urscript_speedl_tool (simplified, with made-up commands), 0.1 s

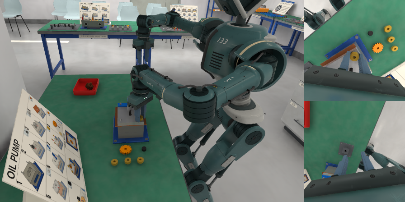R -32 416 1116, 0 100 0, 79 0 61, 40. L -27 528 723, 0 100 0, -61 0 -79, 25. Base. Camera 638, 2 52 85, 100 -4 0

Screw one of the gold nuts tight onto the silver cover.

right: speedl(in_tool([0.000, 0.000, 0.000, 0.00, 0.00, 0.00]), a=5)
right: rq_move(162)
left: speedl(in_tool([0.000, 0.000, 0.000, 0.00, 0.00, 0.00]), a=5)
left: rq_move(255)
set_base([0.000, 0.000, 0.00])
